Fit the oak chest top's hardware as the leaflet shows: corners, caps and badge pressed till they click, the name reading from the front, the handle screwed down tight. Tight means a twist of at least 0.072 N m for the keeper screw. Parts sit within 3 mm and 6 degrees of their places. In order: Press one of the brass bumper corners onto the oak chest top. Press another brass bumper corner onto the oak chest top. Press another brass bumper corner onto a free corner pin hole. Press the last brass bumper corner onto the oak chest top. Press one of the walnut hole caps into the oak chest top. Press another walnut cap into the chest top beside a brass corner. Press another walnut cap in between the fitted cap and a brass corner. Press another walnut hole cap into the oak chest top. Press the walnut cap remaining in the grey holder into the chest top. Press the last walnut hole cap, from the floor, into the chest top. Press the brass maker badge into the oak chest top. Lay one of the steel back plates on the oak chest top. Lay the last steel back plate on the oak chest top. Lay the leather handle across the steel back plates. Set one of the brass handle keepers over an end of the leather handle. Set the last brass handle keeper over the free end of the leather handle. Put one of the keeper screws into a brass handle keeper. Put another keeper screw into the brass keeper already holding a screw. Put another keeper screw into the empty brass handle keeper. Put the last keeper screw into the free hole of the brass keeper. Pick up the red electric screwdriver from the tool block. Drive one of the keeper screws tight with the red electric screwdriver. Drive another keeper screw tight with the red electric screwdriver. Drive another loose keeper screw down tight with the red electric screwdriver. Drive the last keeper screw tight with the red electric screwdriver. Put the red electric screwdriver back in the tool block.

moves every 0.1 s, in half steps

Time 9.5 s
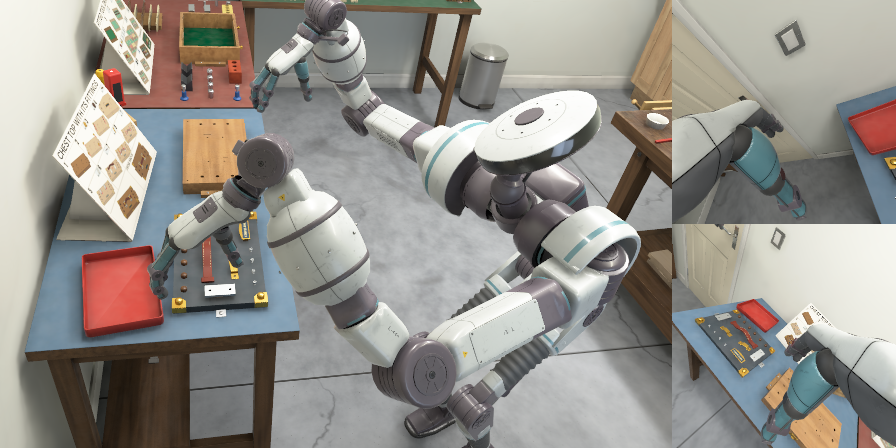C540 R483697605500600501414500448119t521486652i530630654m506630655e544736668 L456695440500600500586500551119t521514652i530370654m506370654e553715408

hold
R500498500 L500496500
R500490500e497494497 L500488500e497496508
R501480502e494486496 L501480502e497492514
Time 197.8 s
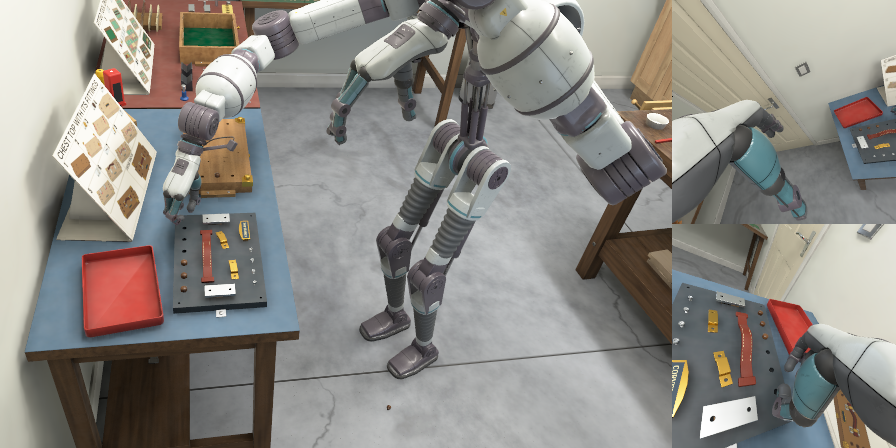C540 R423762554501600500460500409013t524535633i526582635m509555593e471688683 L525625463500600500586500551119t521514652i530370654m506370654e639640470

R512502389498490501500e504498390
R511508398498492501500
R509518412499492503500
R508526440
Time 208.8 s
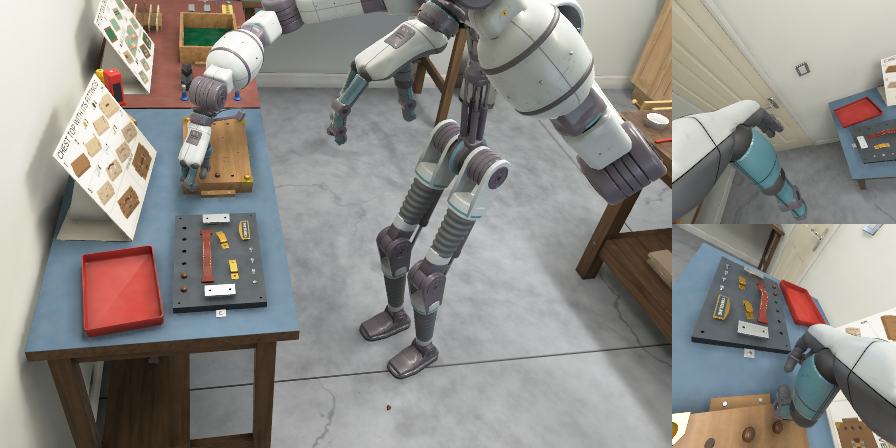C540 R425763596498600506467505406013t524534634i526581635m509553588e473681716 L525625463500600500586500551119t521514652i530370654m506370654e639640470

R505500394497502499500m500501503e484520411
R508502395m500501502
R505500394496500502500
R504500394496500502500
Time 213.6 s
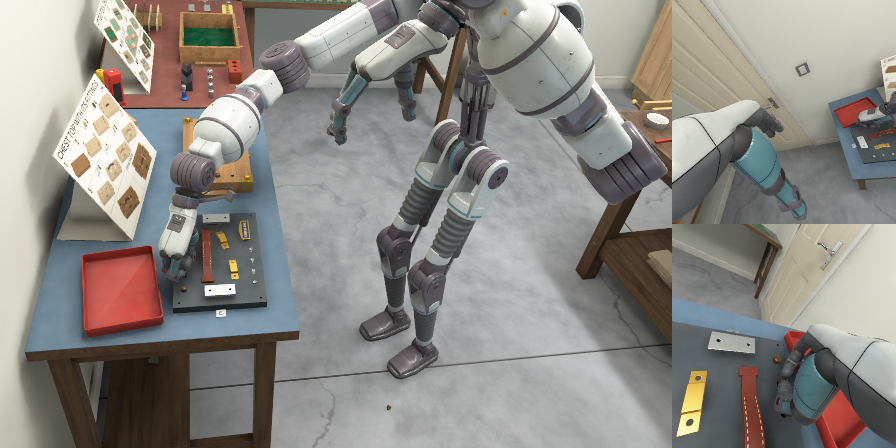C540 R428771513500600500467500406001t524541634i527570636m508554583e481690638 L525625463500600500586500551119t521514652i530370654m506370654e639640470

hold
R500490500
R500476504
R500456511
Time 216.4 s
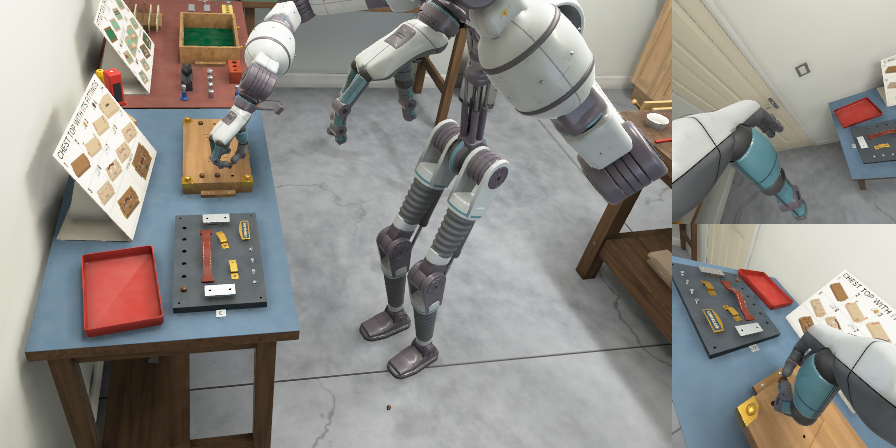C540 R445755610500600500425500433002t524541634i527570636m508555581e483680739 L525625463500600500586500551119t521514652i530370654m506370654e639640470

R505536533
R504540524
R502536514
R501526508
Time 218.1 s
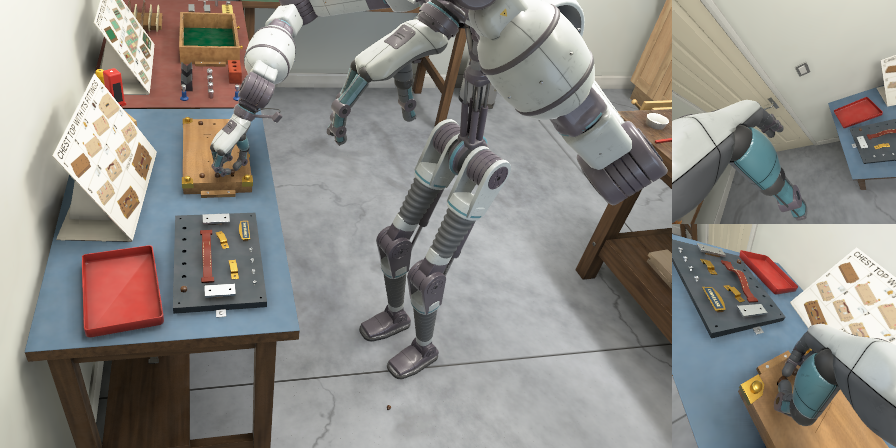C540 R445765616504600504425505434001t525541633i527571636m508555581e485681740 L525625463500600500586500551119t521514652i530370654m506370654e639640470

R500504500
R500502500504500498500m500499502
R500504500
R500506500
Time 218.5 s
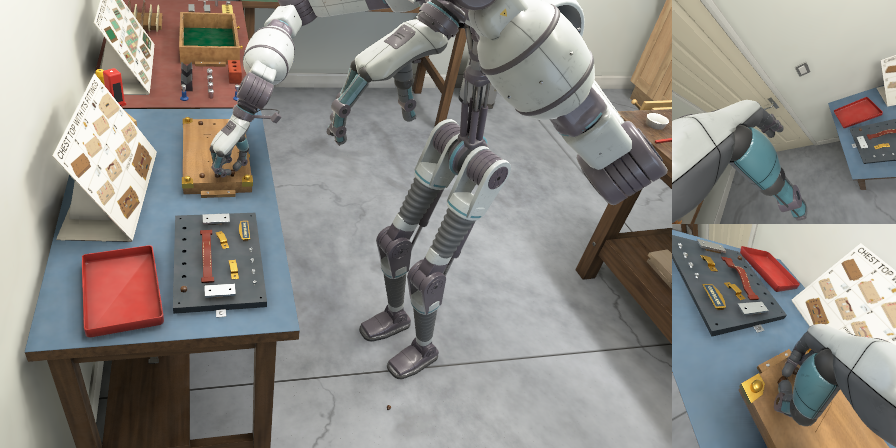C540 R445766616506600506425508434001t524541633i527571636m508554584e485682739 L525625463500600500586500551119t521514652i530370654m506370654e639640470

R500508500
R500508500499500498500
R500508500
hold
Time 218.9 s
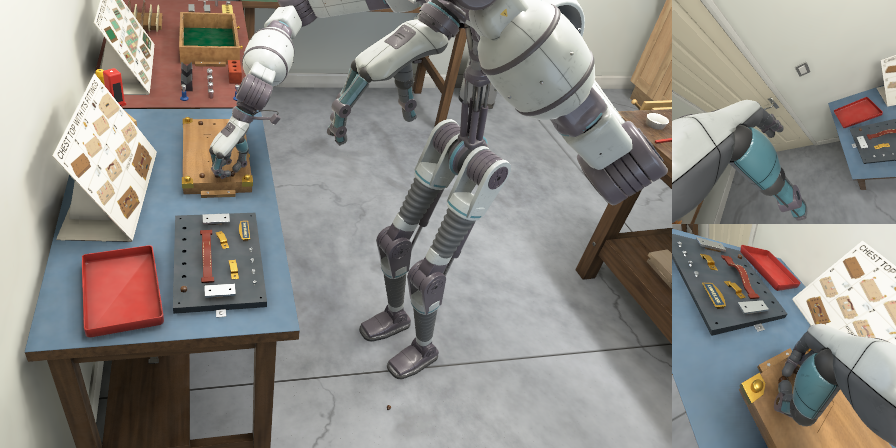C540 R445767616506600506425508434001t524541633i527571636m508554584e485682739 L525625463500600500586500551119t521514652i530370654m506370654e639640470

hold
Rt501504499
Rm500501499
R500502500t501506498i501495498
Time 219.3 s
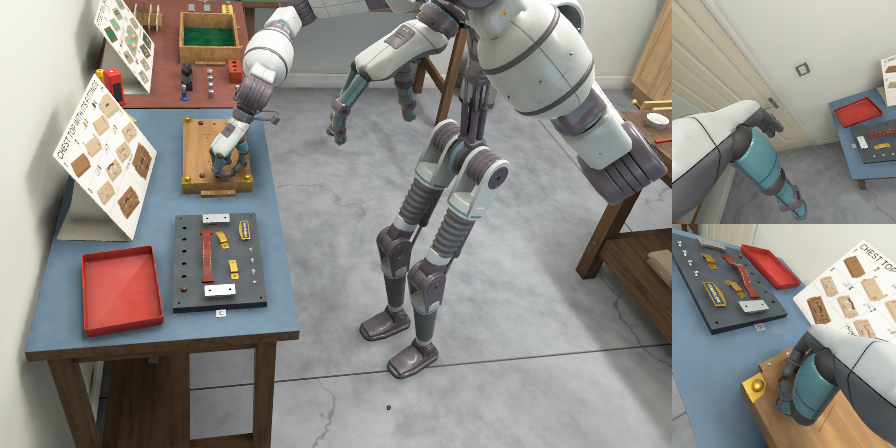C540 R445768616506600505425508434001t524541633i527570636m508554584e485682739 L525625463500600500586500551119t521514652i530370654m506370654e639640470

R500506500t501509496i502492496m500501498
R500510500i502491496m500500497
R500512500t501510495m500500497
R500512500t501511495i501490495m500500497
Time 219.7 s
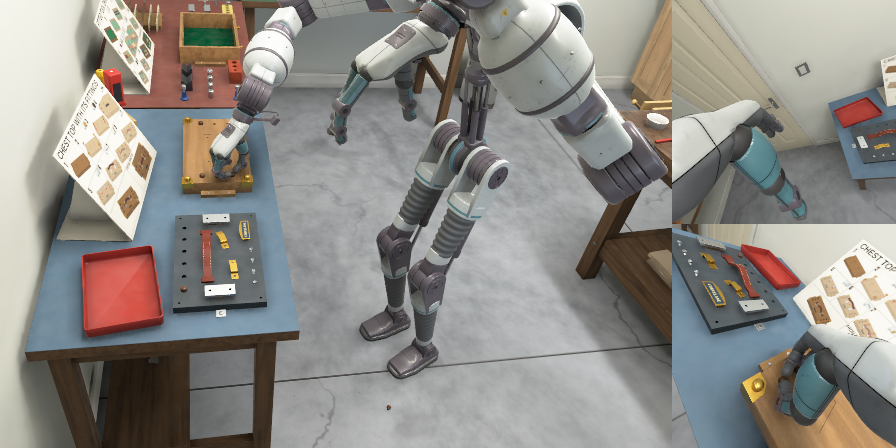C540 R445768616506600505425508434002t524541633i528570636m508555581e485683739 L525625463500600500586500551119t521514652i530370654m506370654e639640470

R503512501
hold
R501512502t502512495
R501510502t501506498i501495498
R501506502t500501500i500499500
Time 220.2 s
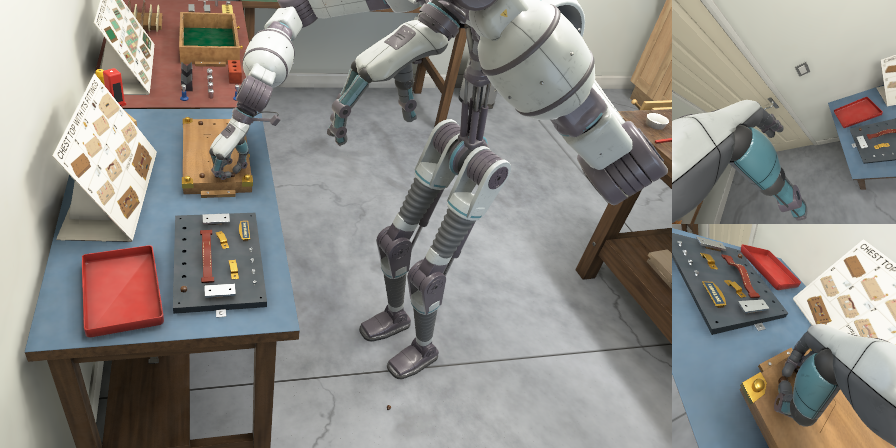C540 R445768616506600505425508434002t524540633i527570635m508555579e485683739 L525625463500600500586500551119t521514652i530370654m506370654e639640470

R501498502t500499500i500501500e495492498
R501488502
R499476492t500498500i500501500
R497468473501502502500t500498500i500502500
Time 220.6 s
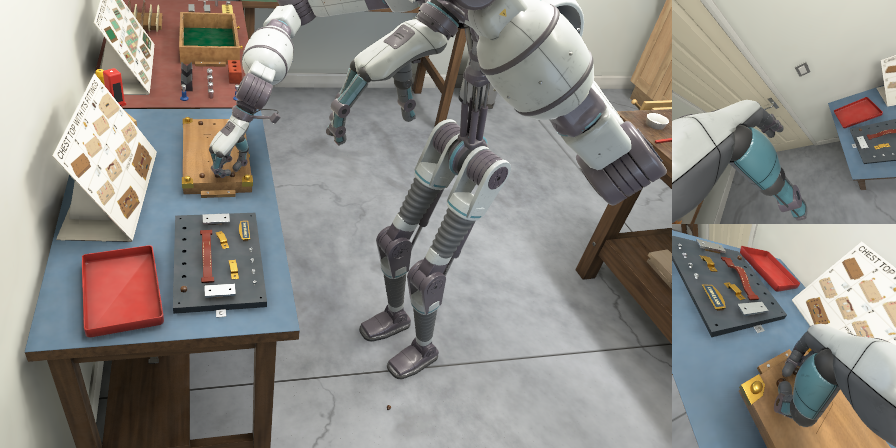C540 R445765615506600505425508435004t524539633i527571635m508555579e484681739 L525625463500600500586500551119t521514652i530370654m506370654e639640470

R495474446t500495500i499507500m500499505
R491488417500504500500t500493501i498510500m500499508
R488500394498506501500t500495500i499508500m500498509
R486502389499506503500t500499500m500500508e474536400
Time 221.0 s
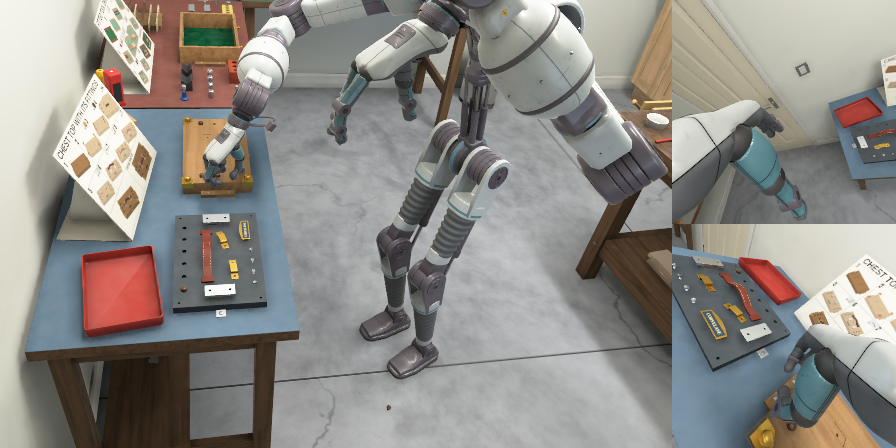C540 R443763596506600504423508437014t524533634i526581635m508553588e480687725 L525625463500600500586500551119t521514652i530370654m506370654e639640470

R486502389500504504500e476530397
R487500391498504505500m500501504e482528395
R490500389497506503500e486526395
R489502392497506503500
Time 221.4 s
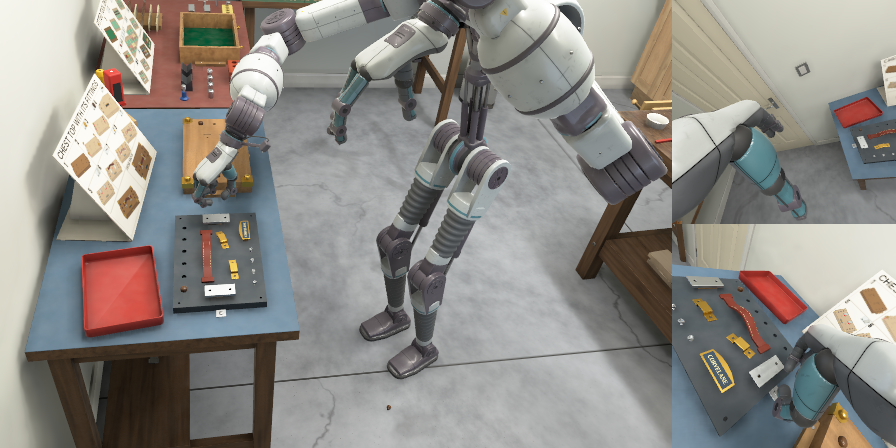C540 R440763573505600503420506440013t524534633i526581635m508554593e475692703 L525625463500600500586500551119t521514652i530370654m506370654e639640470

R489502390497506503500
R487502391499506503500
R489502390500506504500e501510389
R489500390498506505500e506504389
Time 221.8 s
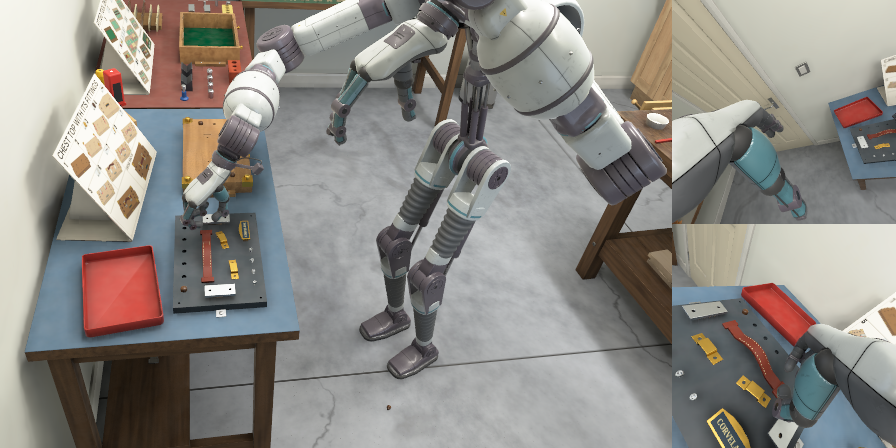C540 R438764549503600503418504443013t524534633i526581635m508554593e475696679 L525625463500600500586500551119t521514652i530370654m506370654e639640470

R489500390e510502390
R487500391497506503500e516500387
R487502391497506503500e521498385
R486502389498506505500e528492384
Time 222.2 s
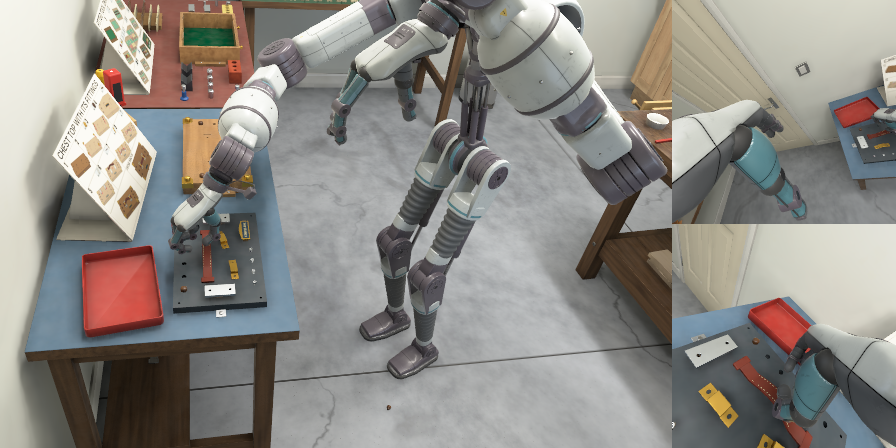C540 R435764526503600502416503446013t524534633i526581635m508554593e478696655 L525625463500600500586500551119t521514652i530370654m506370654e639640470

R488504392496506506500e530488385
R490510402
R493516425497504503500
R493520451
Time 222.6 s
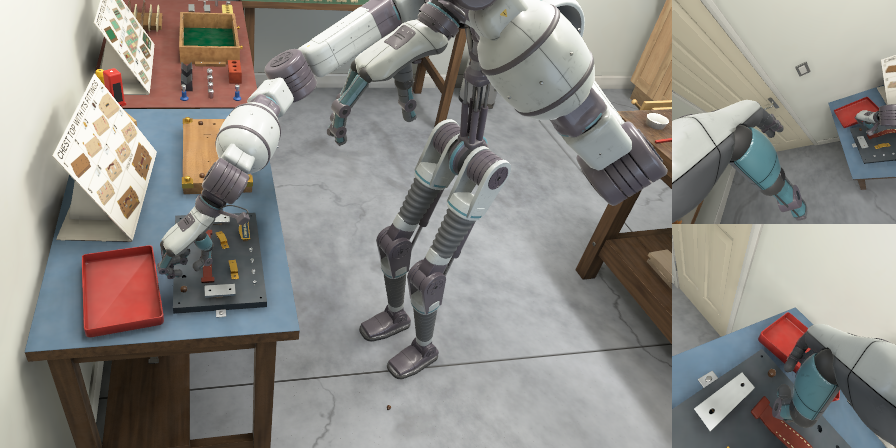C540 R433766507501600500414501449013t524534633i526581635m508554593e485693632 L525625463500600500586500551119t521514652i530370654m506370654e639640470

R495520478
R496510495
hold
hold
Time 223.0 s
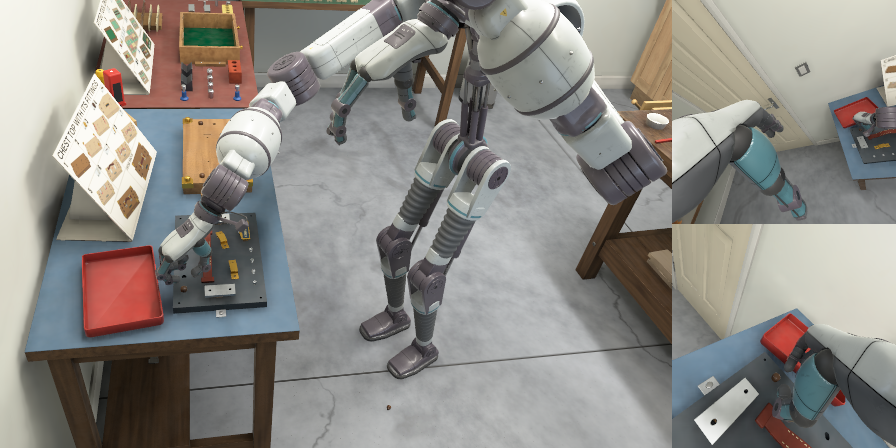C540 R432768506500600500414500449013t524534633i526581635m508554593e488693628 L525625463500600500586500551119t521514652i530370654m506370654e639640470

hold
hold
R496508491501498502500
R494516485
